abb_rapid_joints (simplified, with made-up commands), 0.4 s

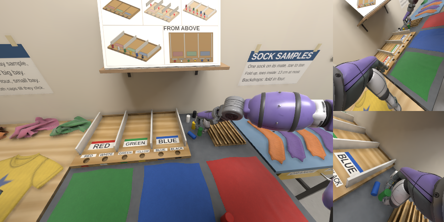R joints 92 91 -82 116 57 -42 43, 458 -399 69, 0 0 -100, 100 -4 0, 16, tips 15 30 124, 23 63 125, 6 60 126, -10 42 56. L joints 57 99 -26 123 114 -53 -27, 400 300 202, 0 0 -100, -64 77 0, 96, tips 15 12 123, 21 -106 124, 4 -106 125, -13 -107 122. Torso joints 397. Base. Head -28 36. Camera 175 -41 492, 71 -38 -59, -47 -88 0
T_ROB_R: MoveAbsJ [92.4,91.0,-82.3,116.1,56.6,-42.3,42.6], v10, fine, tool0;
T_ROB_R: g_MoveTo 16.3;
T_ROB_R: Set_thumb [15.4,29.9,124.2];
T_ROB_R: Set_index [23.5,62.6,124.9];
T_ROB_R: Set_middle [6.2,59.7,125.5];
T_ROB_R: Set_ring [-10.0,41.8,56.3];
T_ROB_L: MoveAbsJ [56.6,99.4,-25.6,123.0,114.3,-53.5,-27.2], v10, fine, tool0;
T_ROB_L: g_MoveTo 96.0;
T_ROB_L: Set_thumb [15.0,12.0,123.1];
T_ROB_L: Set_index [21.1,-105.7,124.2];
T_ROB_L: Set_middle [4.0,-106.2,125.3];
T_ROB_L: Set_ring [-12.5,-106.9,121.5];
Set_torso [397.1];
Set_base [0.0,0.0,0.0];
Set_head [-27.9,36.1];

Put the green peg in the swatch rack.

T_ROB_R: MoveAbsJ [92.5,97.9,-80.0,127.2,60.8,-42.8,36.8], v150, fine, tool0;
T_ROB_R: g_MoveTo 1.6;
T_ROB_R: Set_thumb [16.4,46.0,119.2];
T_ROB_R: Set_index [22.5,54.7,123.0];
T_ROB_R: Set_middle [6.2,50.7,121.5];
T_ROB_R: Set_ring [-10.0,42.0,56.0];
